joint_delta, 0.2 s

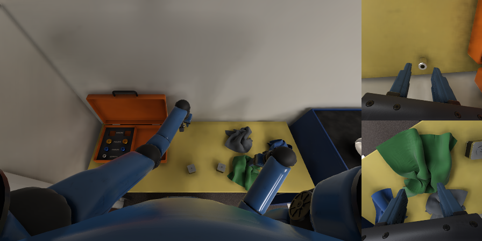R joints 38 -14 124 3 -102 -21, 316 -387 132, 14 -4 -99, 29 96 0, 58. L joints -25 32 53 -1 -75 8, 602 -21 65, 16 -5 -99, 29 96 0, 40. Torso joints 775. Base. Head 0 57. Camera 99 0 887, 54 0 -84, 0 -100 0

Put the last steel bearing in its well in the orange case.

R500500500500500500500 L502522429500550499496 B500500500
